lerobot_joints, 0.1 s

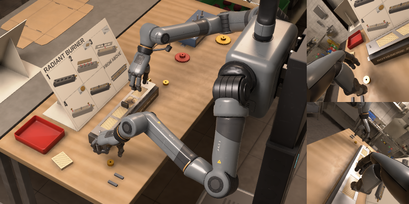R joints 44 37 -50 106 73 -67 -25, 509 23 939, 0 0 -100, 5 100 0, 32, tips 17 22 123, 26 71 125, 6 71 125, -13 41 66. L joints -20 38 -2 128 17 -68 33, 450 365 894, 1 -1 -100, -98 -21 -1, 62, tips 17 -7 123, 27 -86 125, 6 -86 125, -13 -40 67. Torso joints 707. Camera -265 1338 2277, 35 -64 -69, -88 -48 0
{"right_j1.pos": 44.0, "right_j2.pos": 36.6, "right_j3.pos": -49.5, "right_j4.pos": 106.0, "right_j5.pos": 73.4, "right_j6.pos": -67.4, "right_j7.pos": -25.2, "right_grip.pos": 34, "right_thumb_x.pos": 17.0, "right_thumb_y.pos": 22.2, "right_thumb_z.pos": 123.4, "right_index_x.pos": 25.7, "right_index_y.pos": 70.8, "right_index_z.pos": 124.7, "right_middle_x.pos": 5.6, "right_middle_y.pos": 71.3, "right_middle_z.pos": 125.1, "right_ring_x.pos": -13.1, "right_ring_y.pos": 40.5, "right_ring_z.pos": 66.3, "left_j1.pos": -19.5, "left_j2.pos": 37.6, "left_j3.pos": -2.4, "left_j4.pos": 128.1, "left_j5.pos": 16.7, "left_j6.pos": -68.4, "left_j7.pos": 32.9, "left_grip.pos": 65, "left_thumb_x.pos": 16.9, "left_thumb_y.pos": -7.2, "left_thumb_z.pos": 123.4, "left_index_x.pos": 27.1, "left_index_y.pos": -86.1, "left_index_z.pos": 124.6, "left_middle_x.pos": 5.6, "left_middle_y.pos": -86.1, "left_middle_z.pos": 124.7, "left_ring_x.pos": -13.1, "left_ring_y.pos": -40.0, "left_ring_z.pos": 66.5, "t1.pos": 707.4}

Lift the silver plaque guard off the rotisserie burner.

{"right_j1.pos": 47.9, "right_j2.pos": 29.5, "right_j3.pos": -52.5, "right_j4.pos": 100.0, "right_j5.pos": 70.3, "right_j6.pos": -66.3, "right_j7.pos": -22.8, "right_grip.pos": 34, "right_thumb_x.pos": 17.0, "right_thumb_y.pos": 22.9, "right_thumb_z.pos": 123.4, "right_index_x.pos": 26.0, "right_index_y.pos": 70.1, "right_index_z.pos": 124.6, "right_middle_x.pos": 5.6, "right_middle_y.pos": 71.4, "right_middle_z.pos": 125.0, "right_ring_x.pos": -13.3, "right_ring_y.pos": 40.4, "right_ring_z.pos": 65.8, "left_j1.pos": -19.9, "left_j2.pos": 40.5, "left_j3.pos": 0.0, "left_j4.pos": 129.6, "left_j5.pos": 23.3, "left_j6.pos": -67.7, "left_j7.pos": 27.9, "left_grip.pos": 65, "left_thumb_x.pos": 16.9, "left_thumb_y.pos": -7.0, "left_thumb_z.pos": 124.0, "left_index_x.pos": 27.6, "left_index_y.pos": -85.8, "left_index_z.pos": 124.5, "left_middle_x.pos": 5.6, "left_middle_y.pos": -87.0, "left_middle_z.pos": 124.8, "left_ring_x.pos": -13.2, "left_ring_y.pos": -40.0, "left_ring_z.pos": 66.6, "t1.pos": 707.4}
